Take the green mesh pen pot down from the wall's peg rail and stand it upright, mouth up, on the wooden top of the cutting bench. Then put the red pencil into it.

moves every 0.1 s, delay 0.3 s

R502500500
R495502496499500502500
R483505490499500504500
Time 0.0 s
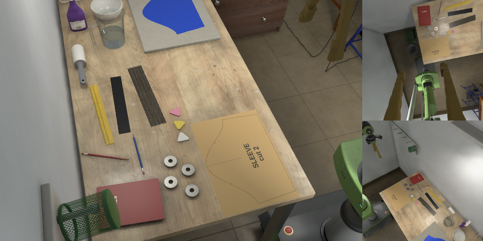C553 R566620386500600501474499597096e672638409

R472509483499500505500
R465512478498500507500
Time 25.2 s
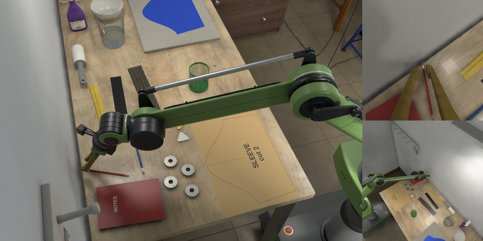C553 R421784418454588508517500598020e592685413

R498510501
hold
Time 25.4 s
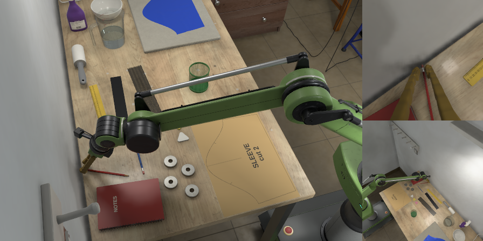C553 R419788419454588508517500598016e589689413

hold
R501501500500500500492
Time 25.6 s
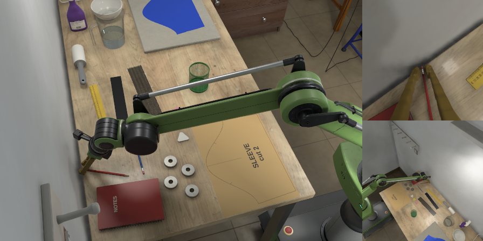C553 R418792419454588508517500598016e587692413

hold
hold
hold
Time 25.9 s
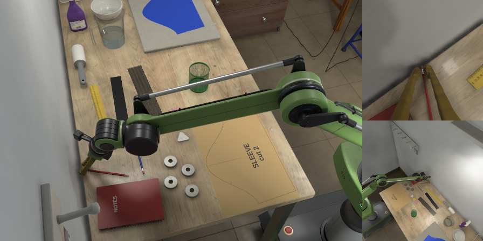C553 R418792419454588508517500599016e587692413

hold
hold
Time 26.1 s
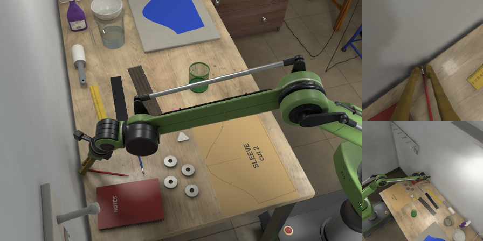C553 R418792419453588508517500599016e587692413

hold
hold
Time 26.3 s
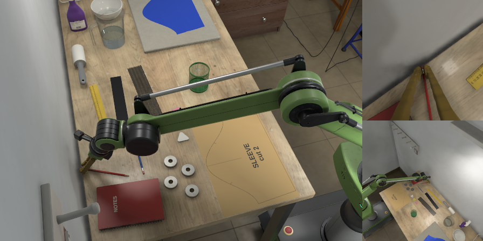C553 R418792419453588509517500599007e587692413

R503492499
R505482500
R510473506500500502500
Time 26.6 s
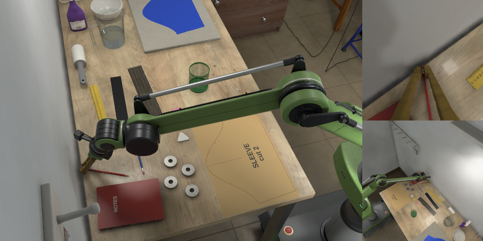C553 R418792419454588509517500598006e587692413

R513472513500500504500
R517471523501501506500
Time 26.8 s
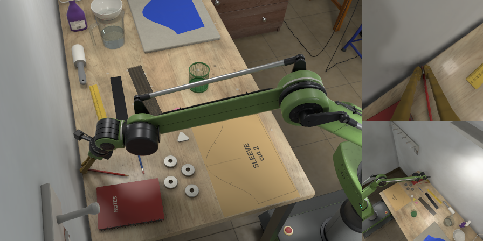C553 R418790419454588508517500599006e588691413

R520470532502501508500
R523471536502501510500
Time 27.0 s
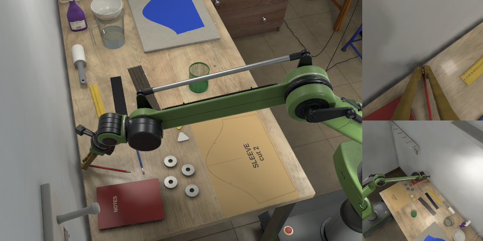C553 R421784420452587508517500599006e590687413

R524471538502501510500
R524470538502501510500
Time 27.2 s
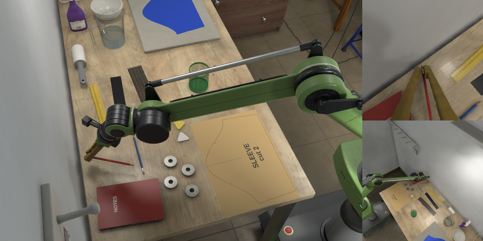C553 R424778426448585510518500598006e596681415

R525471538502501510500
R526472537503501510500
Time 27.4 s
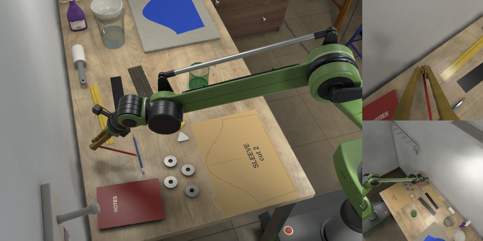C553 R429772434442580511519500598006e603673418

R527473538503501510500
R528474538502501511500
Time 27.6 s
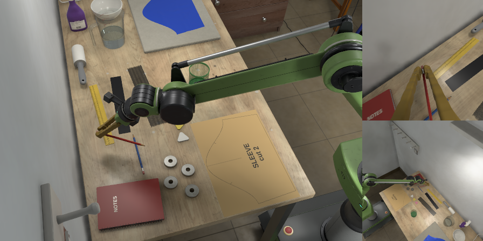C553 R435766442436576513519500598006e610666420

R529474539502501511500
R529475538502501510500
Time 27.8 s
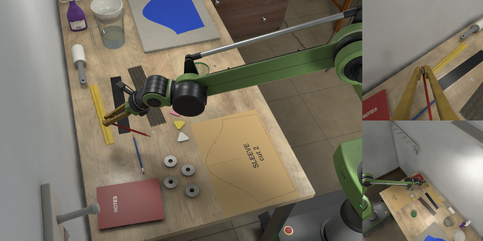C553 R440760450430570515520499598006e617661422

R530475537503501510500
R531476537503501510500
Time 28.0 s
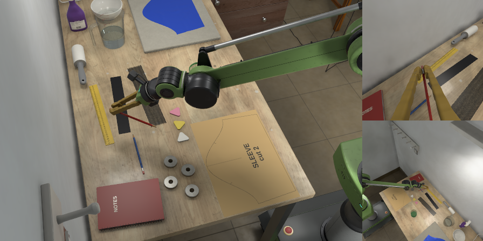C553 R446755459425564516520499598006e624656424

R532477537502501511500
R532479538502501511500
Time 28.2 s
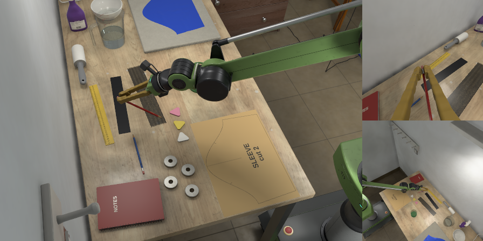C553 R453749467420558517521499598006e631652426

R531480538502501510500
R532481538502501510500
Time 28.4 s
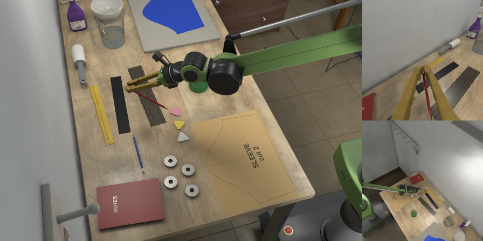C553 R459744475416551519521499598006e638649427

R534483538503501511500
R535485539503502511500
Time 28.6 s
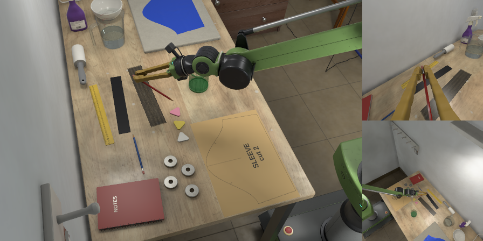C553 R466740483412544520522499598006e643647429

R535487539502502511500
R536490539502501511500
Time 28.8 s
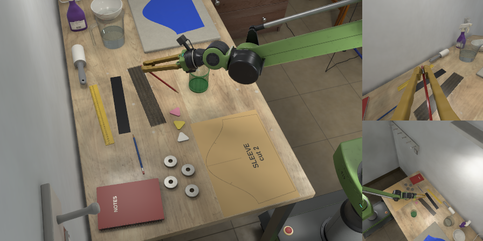C553 R473736491409537521522499597006e648645430

R537491539502501511500
R535494536502501511500
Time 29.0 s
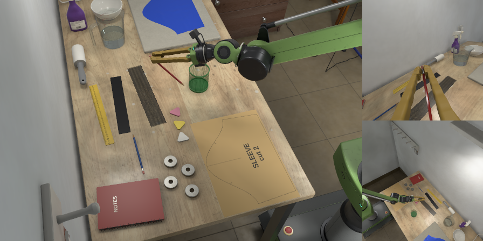C553 R481733499407529523524499597006e652644431

R532496534502501510500
R527498528502501508500
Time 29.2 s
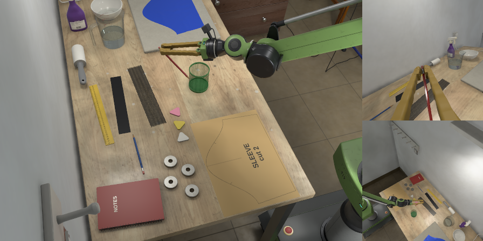C553 R489732507405521524524500597006e655643433

R521499522502501506500
R512500512
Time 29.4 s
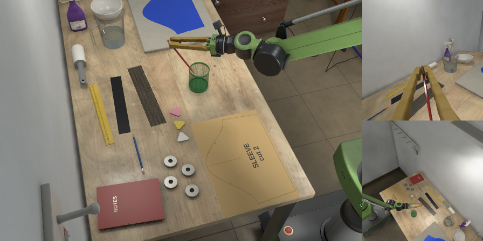C553 R496731515404513524525500597006e656643436

R504500504500500501500
hold
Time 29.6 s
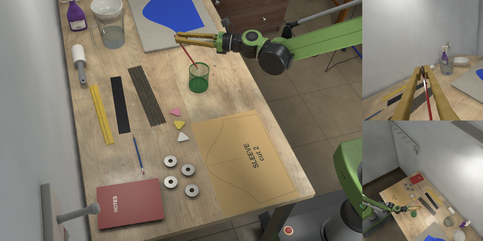C553 R501730520403507525525500597006e656644438

R501499501
R502501500
